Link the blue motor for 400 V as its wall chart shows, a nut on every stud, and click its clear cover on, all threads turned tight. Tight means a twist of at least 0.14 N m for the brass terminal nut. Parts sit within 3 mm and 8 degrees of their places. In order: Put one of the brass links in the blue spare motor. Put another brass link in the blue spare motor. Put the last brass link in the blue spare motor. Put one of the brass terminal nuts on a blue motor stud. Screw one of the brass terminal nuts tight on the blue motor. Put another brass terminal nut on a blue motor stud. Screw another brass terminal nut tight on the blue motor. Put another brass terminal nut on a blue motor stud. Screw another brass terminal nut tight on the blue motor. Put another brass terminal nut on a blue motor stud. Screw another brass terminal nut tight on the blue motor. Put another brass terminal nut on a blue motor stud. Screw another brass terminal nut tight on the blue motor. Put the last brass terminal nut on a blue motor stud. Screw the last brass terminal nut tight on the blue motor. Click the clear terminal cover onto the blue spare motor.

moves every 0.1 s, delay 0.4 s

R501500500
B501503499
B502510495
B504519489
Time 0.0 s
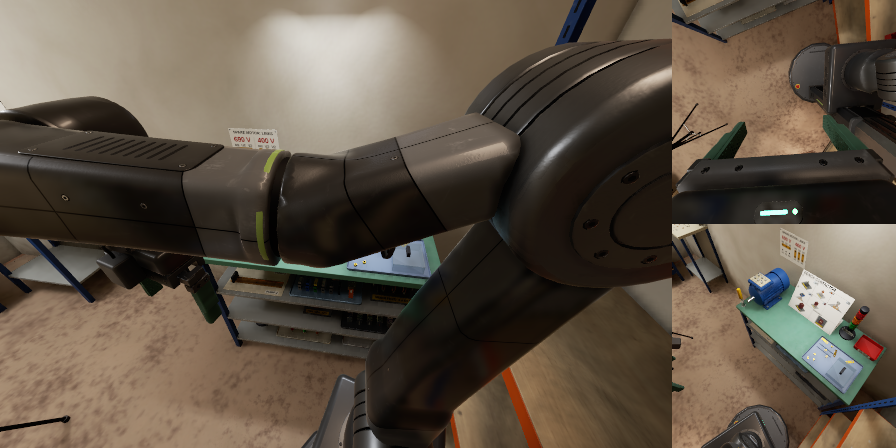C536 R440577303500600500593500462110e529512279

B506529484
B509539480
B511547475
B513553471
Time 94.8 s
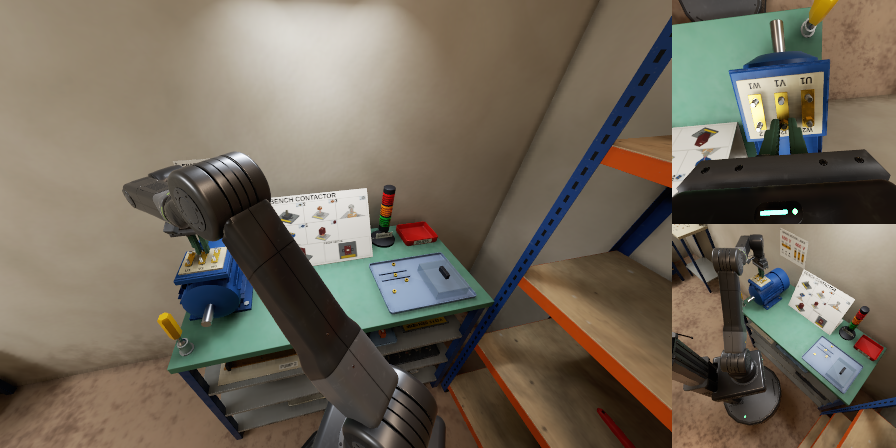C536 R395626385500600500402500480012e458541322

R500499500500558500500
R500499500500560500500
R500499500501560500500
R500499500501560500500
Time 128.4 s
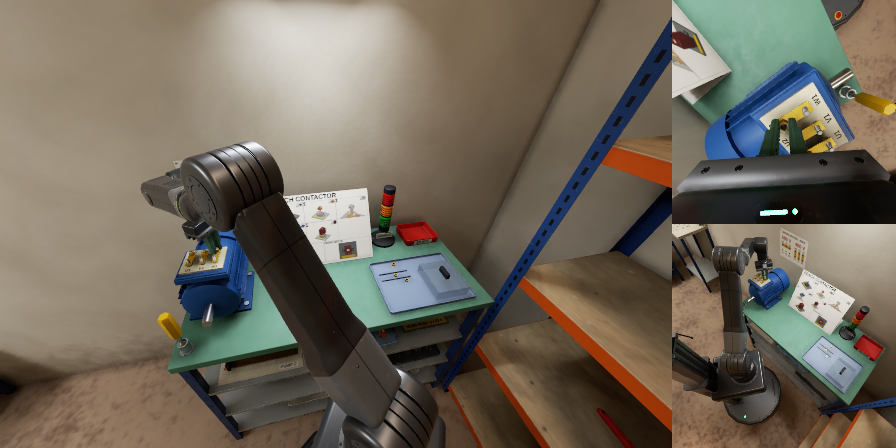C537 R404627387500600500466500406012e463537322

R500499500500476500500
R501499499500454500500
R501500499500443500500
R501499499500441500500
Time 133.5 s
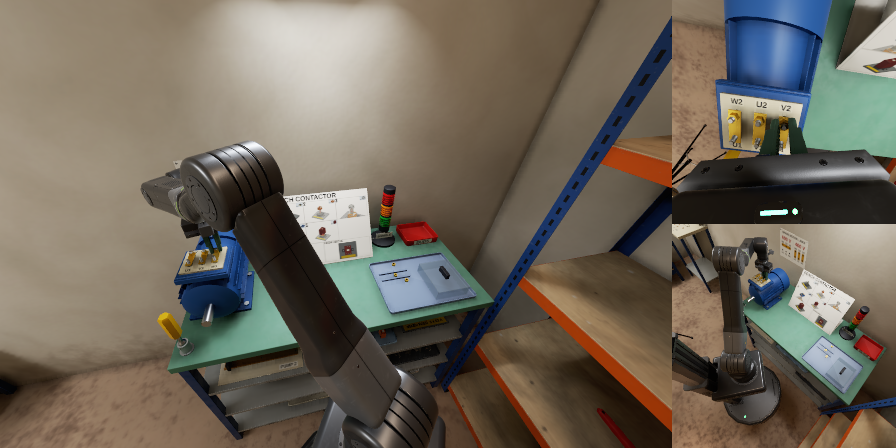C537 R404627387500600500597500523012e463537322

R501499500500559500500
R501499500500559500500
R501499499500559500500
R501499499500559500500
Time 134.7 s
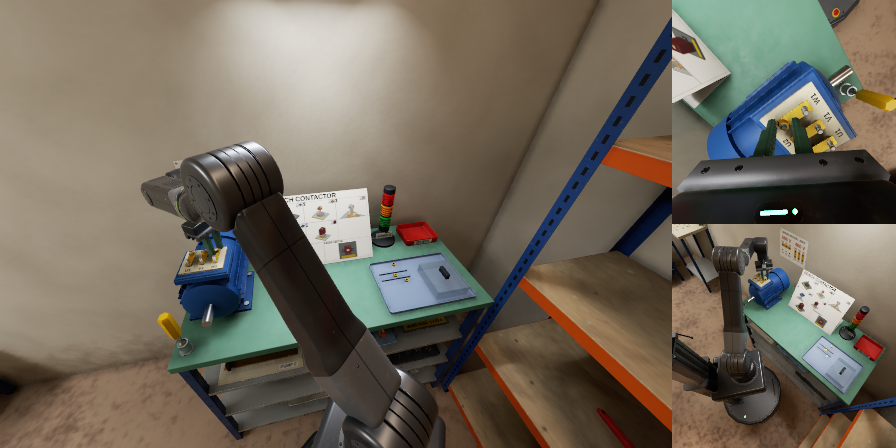C537 R404627387500600500464500407021e463537322

R501500499500440500500
R501499499500440500500
R501499499500439500500
R501499500500439500500
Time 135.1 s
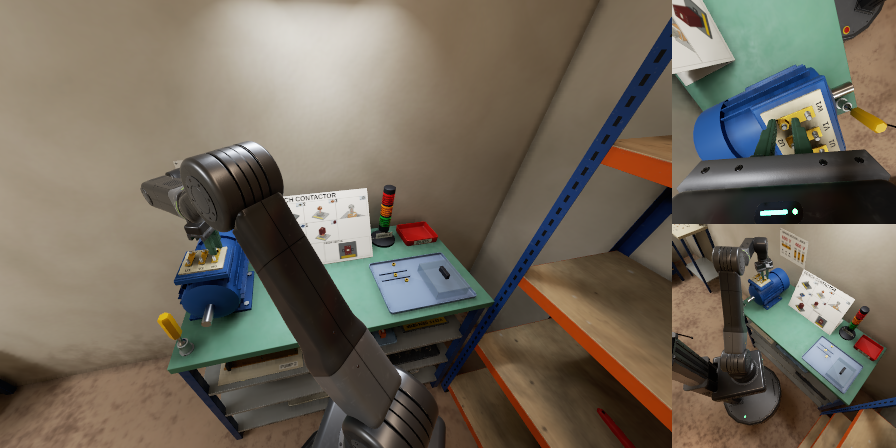C537 R404627387500600500511500401021e463538322

R501499500500439500500
R501499500500440500500
R501500499500440500500
R501500499500439500500
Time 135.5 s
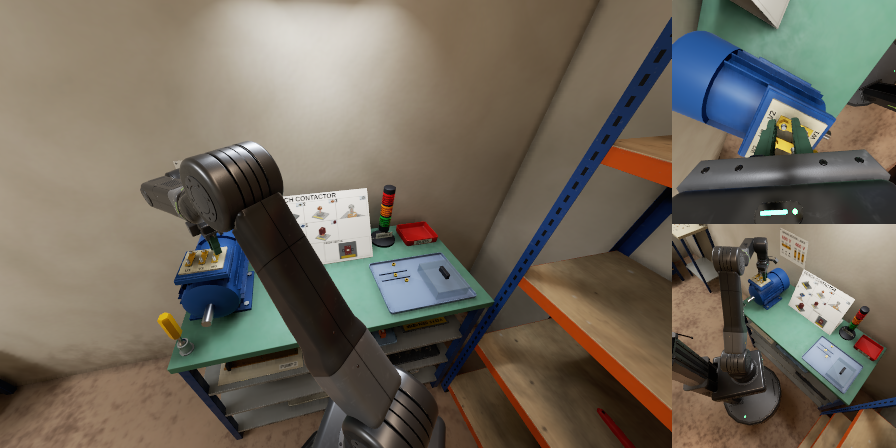C537 R404627387500600500584500446021e463537322

R501499499500439500500
R501499500500440500500
R501499500500444500485
R501499499500464500500
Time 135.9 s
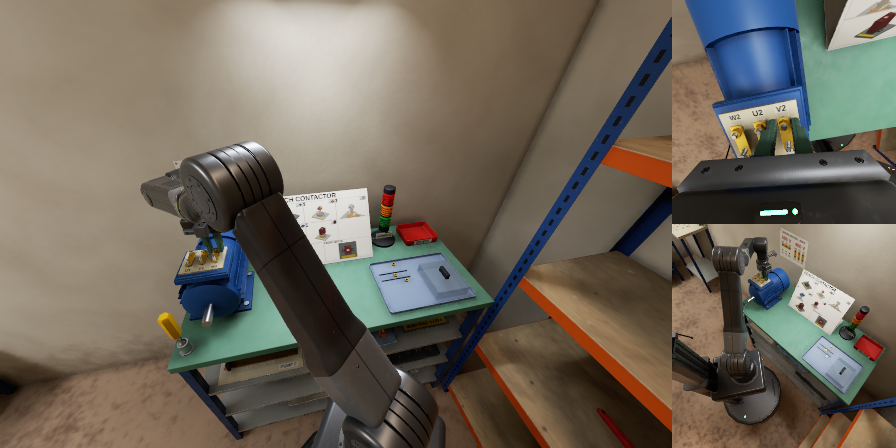C537 R404627387500600500595500532021e463537322

R501499499
R501499500500498500500
R501499500500504500500
R501499500500524500500
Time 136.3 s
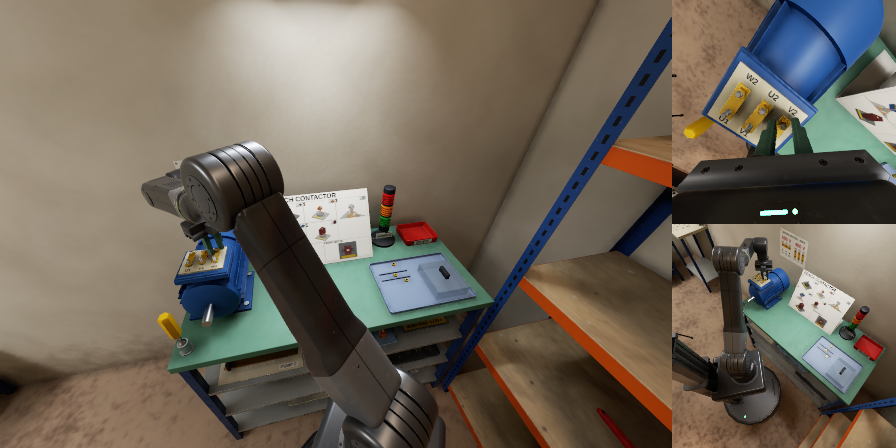C537 R404627387500600500546500589021e463537322

R501499499500545500500
R501499500500555500500
R501499500500557500500
R501499500500557500500
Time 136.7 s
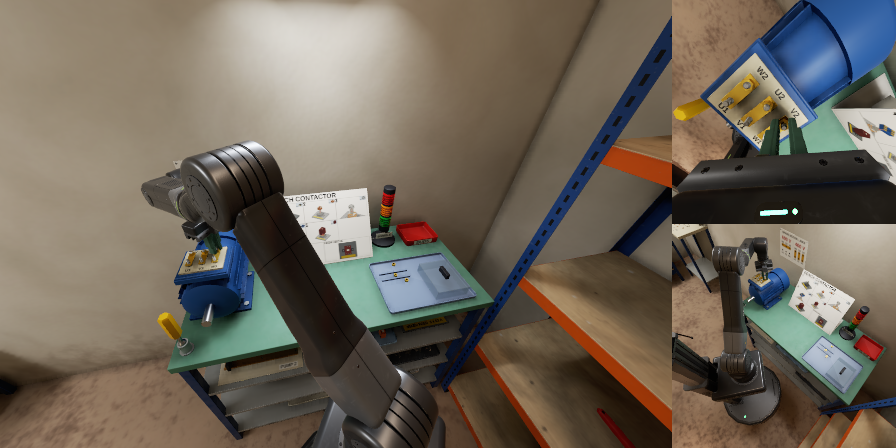C537 R404627387500600500537500593012e463537322

R501499500500557500500
R501499500500558500500
R501499500500558500500
R501499500500557500500
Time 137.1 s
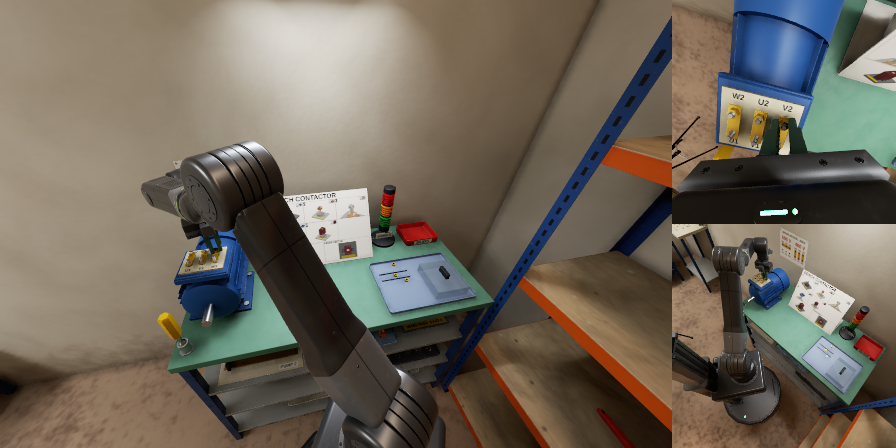C537 R404627387500600500594500534012e463537322

R501499500500557500500
R501499500500558500500
R501499500500558500500
R501499499500557500500
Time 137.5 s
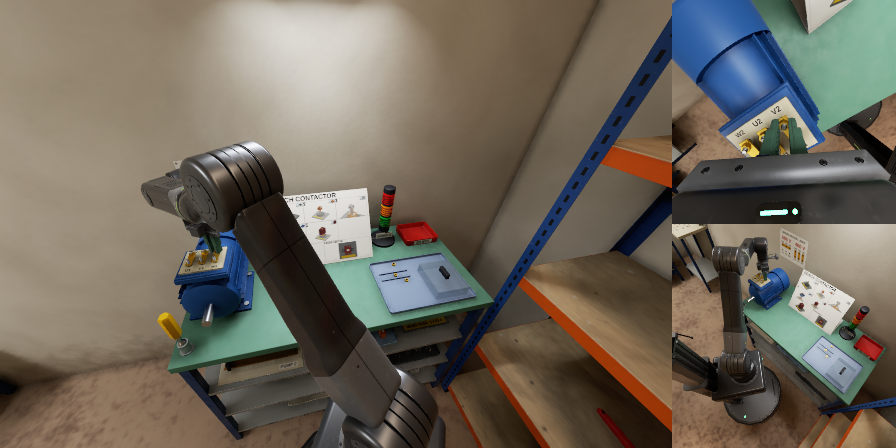C536 R404627387500600500587500451012e463537322

R501499499500555500500
R501499499500547500500
R501499499500535500500
R501499499500519500500
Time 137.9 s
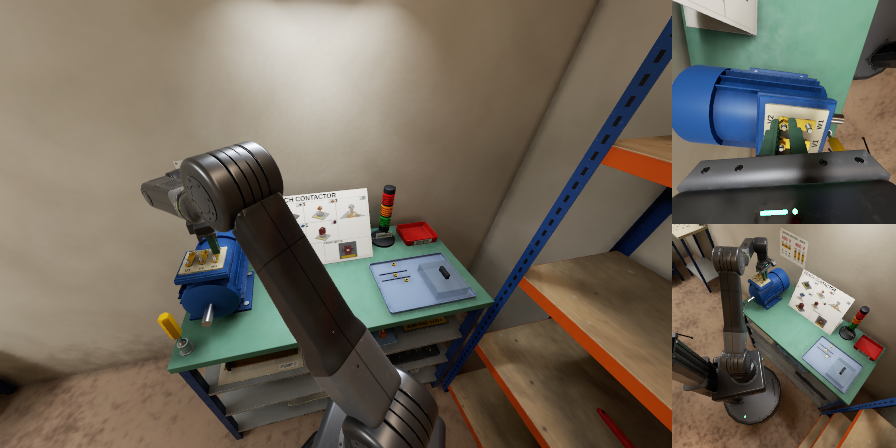C537 R404627387500600500521500402012e463538322

R501499500500507500500
hold
hold
R501499499500500500510
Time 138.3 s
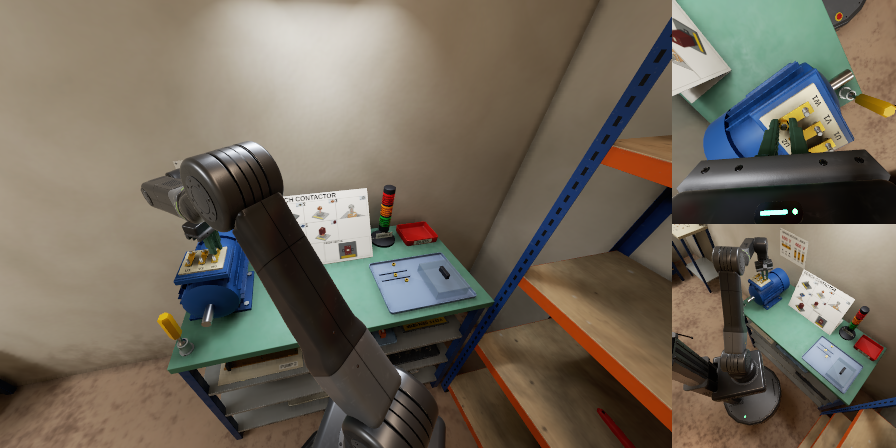C537 R404627387500600500463500407014e463538322

R501499499500500500507
hold
hold
hold
hold
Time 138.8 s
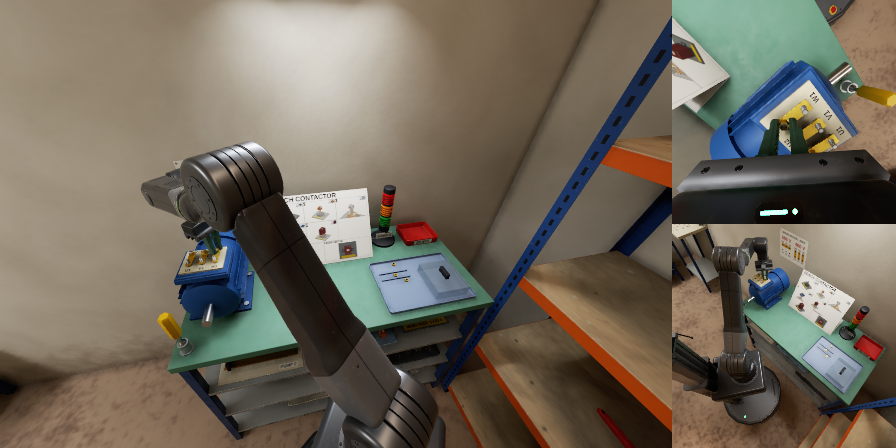C537 R404627387500600500460500408014e463538322

hold
hold
R504489500500499500500
R510481501500497500500
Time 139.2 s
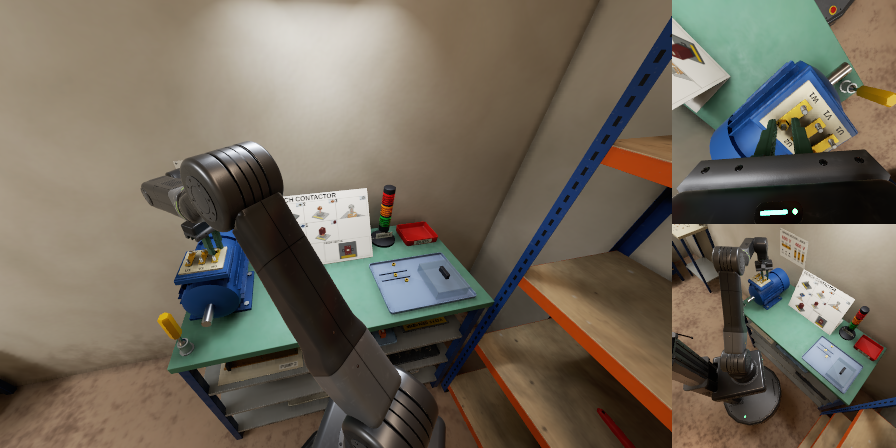C537 R404627387500600500460500408021e463538322

R528484503501492501500
R547494505500486501500
R559502507500482500500
R561507507500480500500
R561511506500479500500
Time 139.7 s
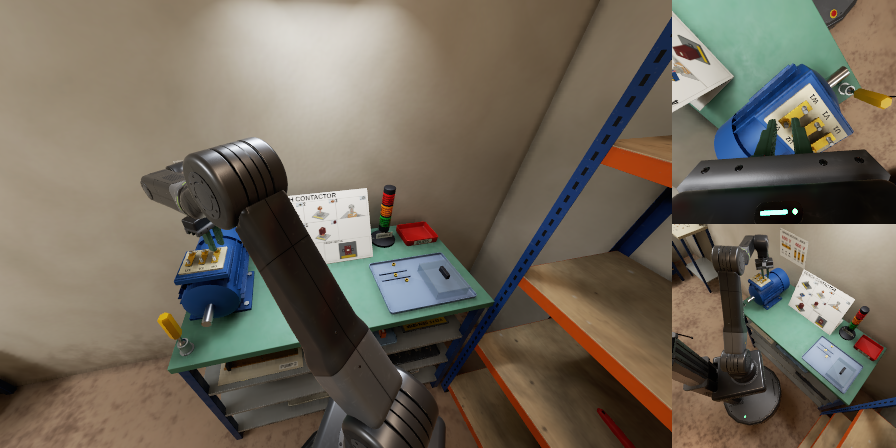C537 R409622388500600500466500406021e468534321

R561512506500478499500
R561513507500477499500
R561513507500476500500
R561514506500476500500
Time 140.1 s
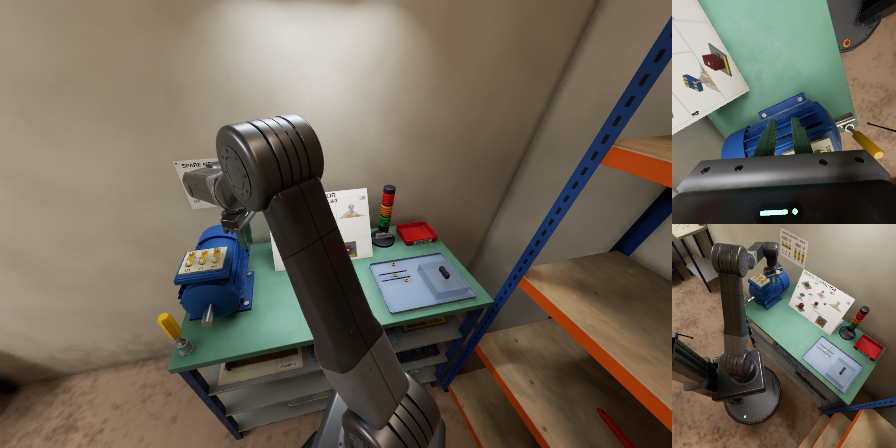C537 R434625391499600500494500400021e481527320

R561515506501475499500
R560516506501475499500
R560516506500475500500
R560517506500475500500
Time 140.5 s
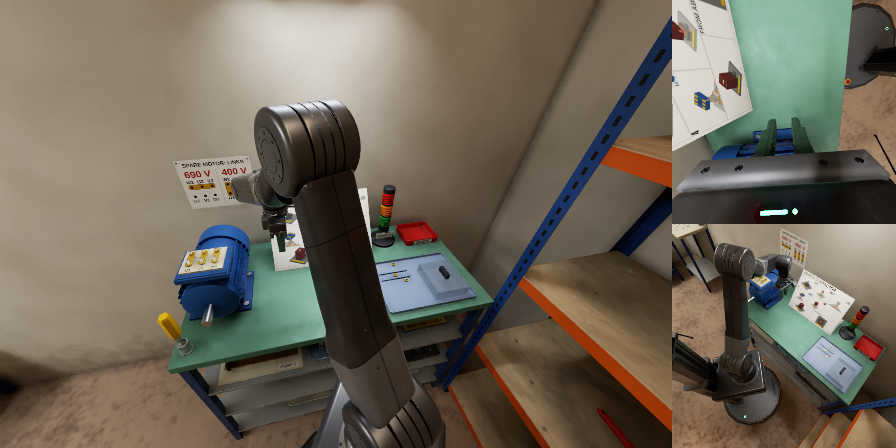C537 R460631394499600500528500404021e491524321

R559518506500474499500
R559519506500475499500
R559519506500476500500
R559519506500476500500
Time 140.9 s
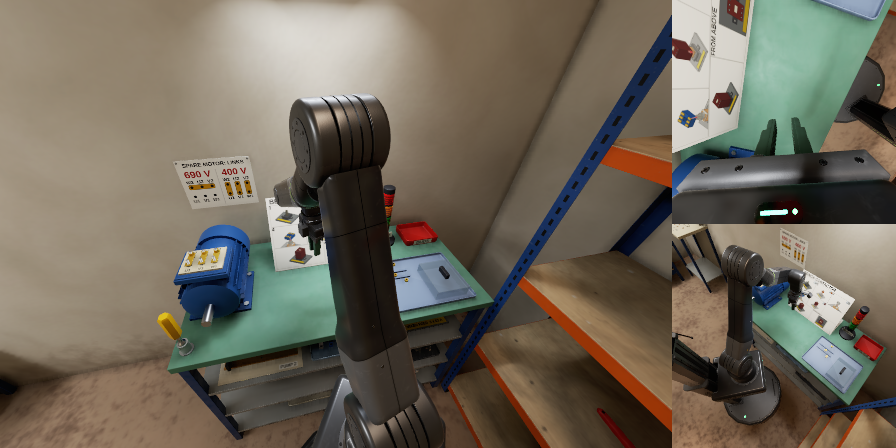C537 R483637396499600500558500418021e498523323

R558520506501476499500
R558521506501477499500
R558522506500478499500
R557523506500478499500
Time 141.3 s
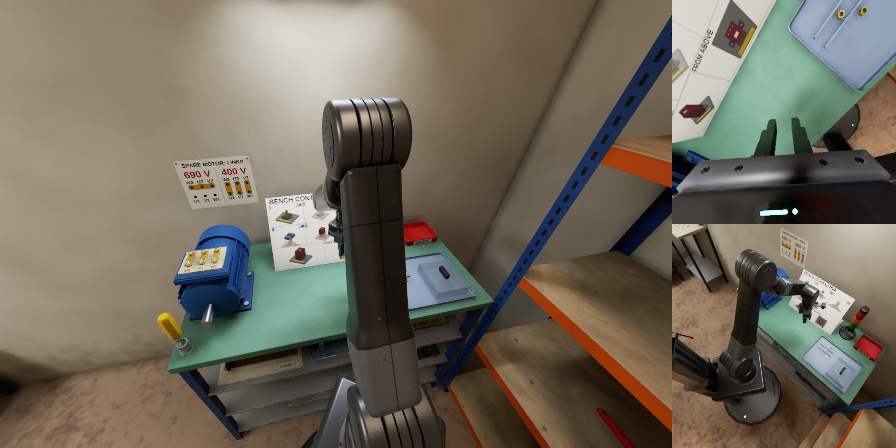C537 R511647400499600500586501448021e509525332

R556525506500479500500
R555527505500480500500
R554529505501481499500
R549530505501483499500
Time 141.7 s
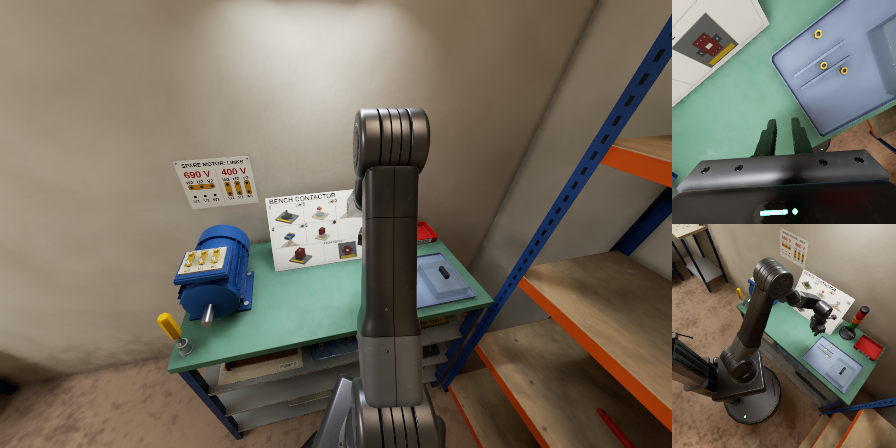C537 R536656403500600500598500479021e519531341

R541531504500485499500
R527528503500488499500
R513521501501492500500
R504510500501496500500
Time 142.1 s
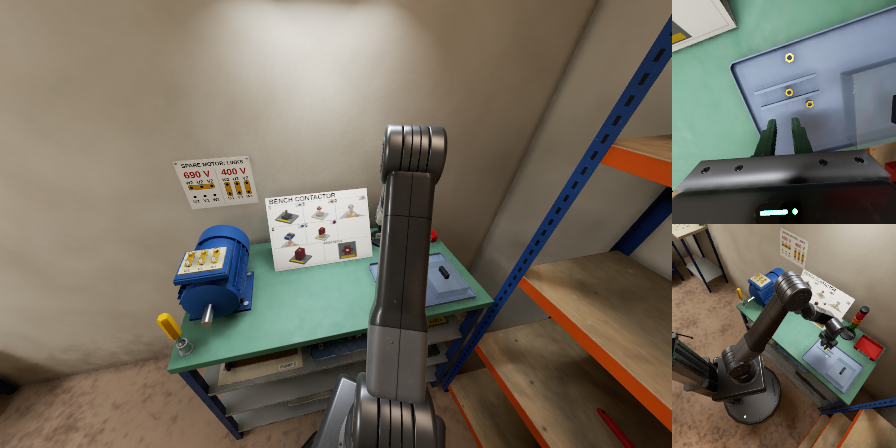C537 R556667405500600500600500504021e529537349

R501503499
hold
hold
hold
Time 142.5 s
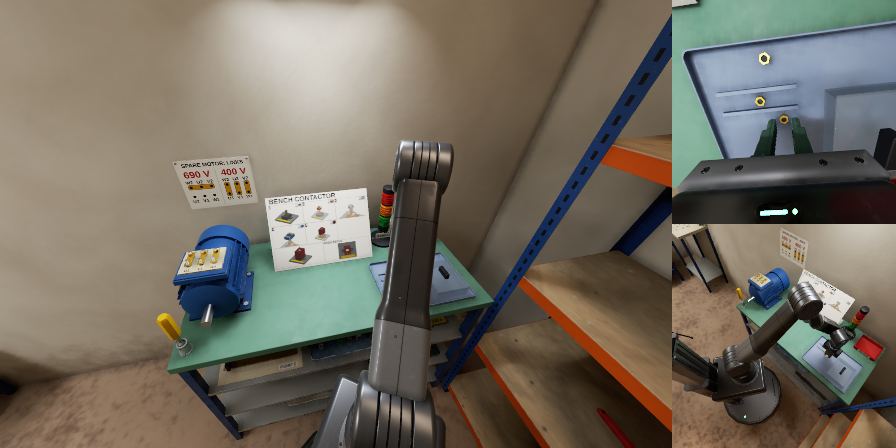C537 R566678406499600500598501519021e537546356

R499499499
R498499499
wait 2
R500499499
hold
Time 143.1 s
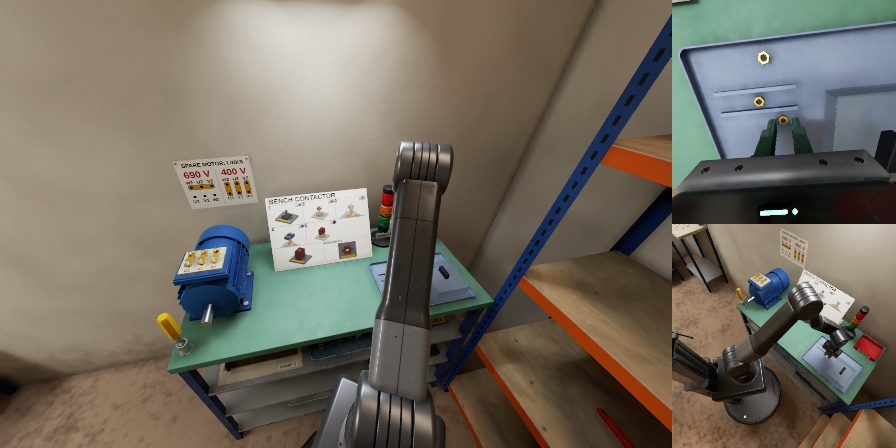C537 R566679406500600500598500520021e537546357

hold
R500504499
R500508499
R500510499
R500508499
R500505499
R500502499
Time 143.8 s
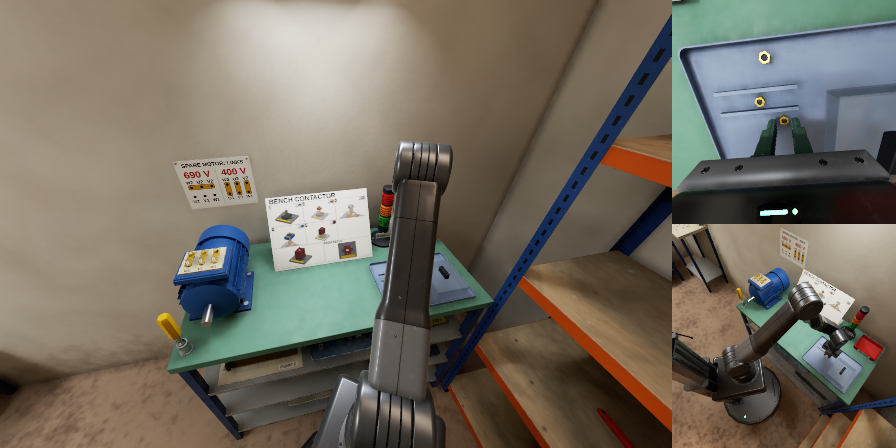C537 R566680406500600500598500520021e538548358

hold
hold
R500499500500500500479
hold
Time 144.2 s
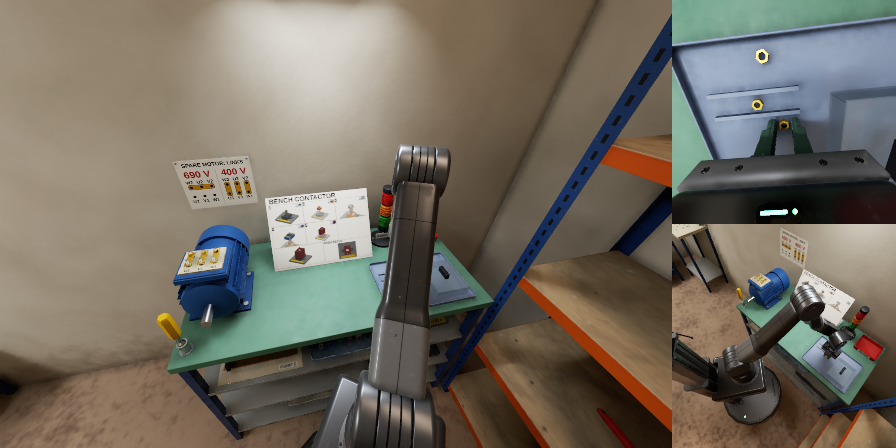C537 R566683406500600500598500520021e538549359

hold
hold
hold
hold
hold
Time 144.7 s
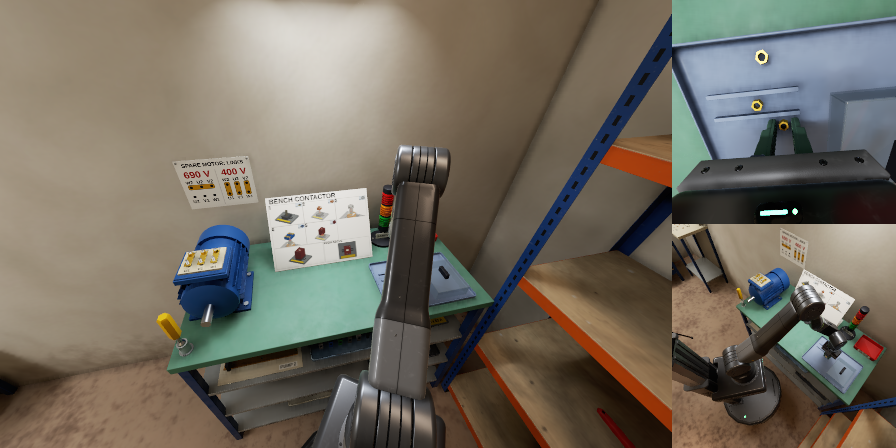C537 R566683406500600500598500520013e538549359

hold
R499488499
R498476499500499500500
R493463497500494500500
R485456496500489500500
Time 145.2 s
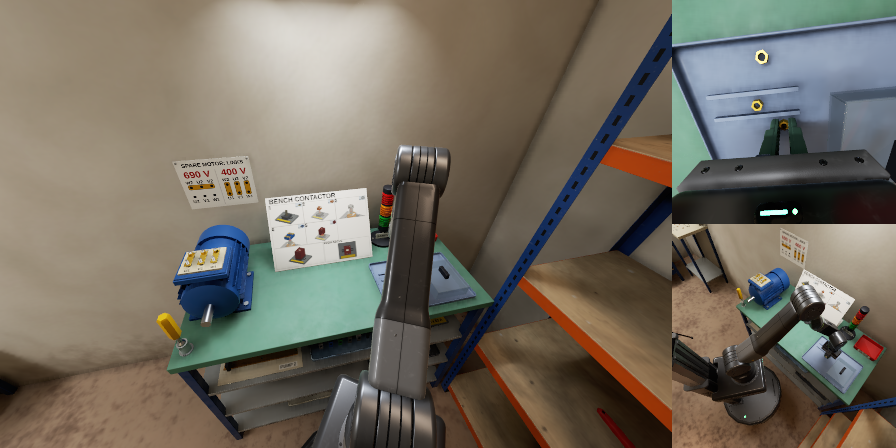C537 R566683406500600500598500520012e538549359

R470456494500481500500
R456462492500474500500
R448467490500470500500
R446470489500468500500
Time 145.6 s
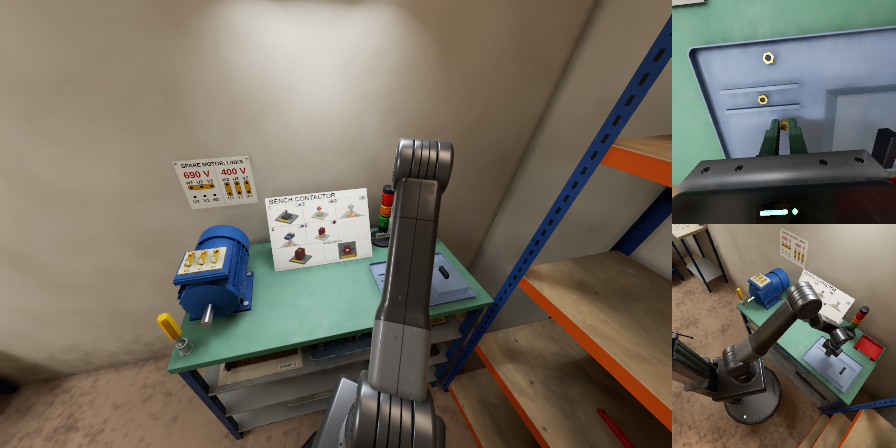C537 R564672406500600500597500526012e534540351

R446473489500466500500
R445474490500465500500
R444476489499464501500
R443477489499463501500
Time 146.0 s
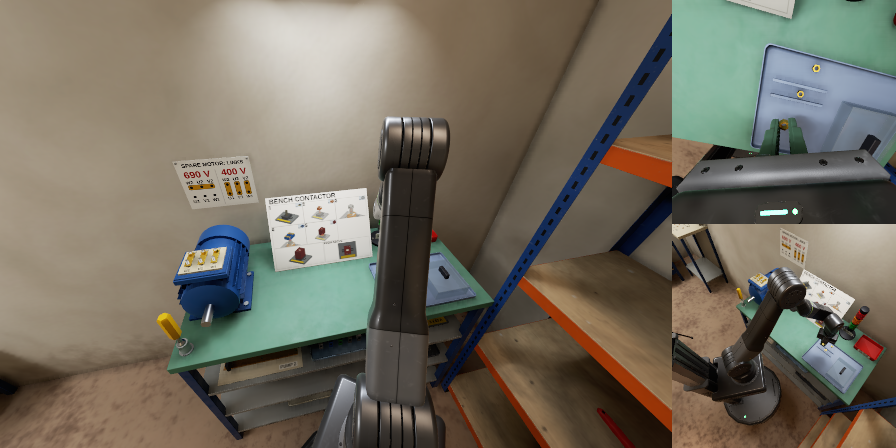C537 R545656402500600500580499560012e522530339

R443478489500462501500
R443478489500461500500
R443479489500460500500
R443480489500460501500
